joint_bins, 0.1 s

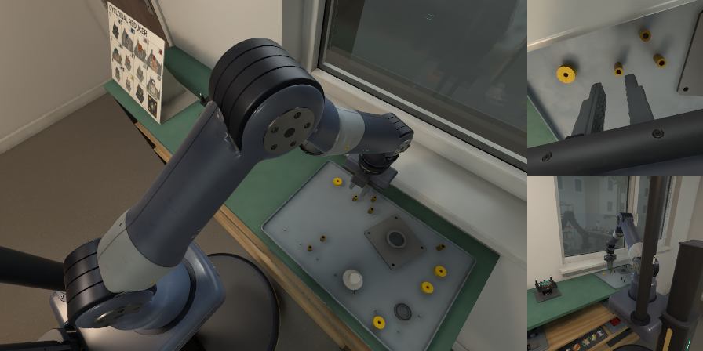R joints 17 58 67 0 56 -18, 588 -166 73, 0 0 -100, 2 -100 0, 24. Torso joints 557. Base. Camera 207 -235 691, 32 40 -86, 70 -71 -7

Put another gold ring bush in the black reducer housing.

128 129 128 128 127 128 56 128 128 128 128
